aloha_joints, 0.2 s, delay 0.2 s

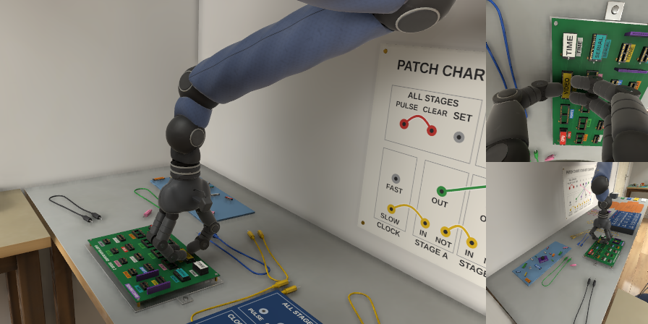R joints 77 63 -112 124 -64 -24 11, 491 -359 24, 0 0 -100, -73 69 0, 10, tips 0 -17 157, 15 15 158, -15 15 158. Torso joints 839. Camera -346 -635 507, 94 18 -30, 20 -98 4
[1.338, 1.095, -1.962, 2.170, -1.114, -0.420, 0.184, 0.06, 0.000, -0.017, 0.157, 0.015, 0.015, 0.158, -0.015, 0.015, 0.158, 0.839]

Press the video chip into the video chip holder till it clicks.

[1.340, 1.095, -1.960, 2.174, -1.119, -0.420, 0.189, 0.06, 0.000, -0.018, 0.157, 0.015, 0.015, 0.158, -0.015, 0.015, 0.159, 0.840]
